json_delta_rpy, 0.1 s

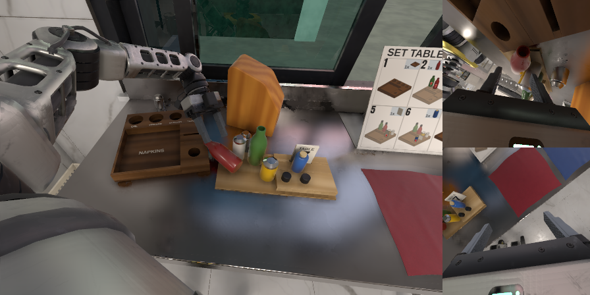R 365 -247 255, 43 0 -90, 0 -100 0, 110. L 441 275 83, -37 -67 -65, 93 -23 -29, 59. Base. Head 32 47. Camera 107 43 469, 58 37 -73, 54 -84 0

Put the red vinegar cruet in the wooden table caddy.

{"left": {"position": {"x": 2.1, "y": -0.9, "z": -1.7}, "rotation": {"roll": -0.8, "pitch": 2.0, "yaw": 2.3}}}
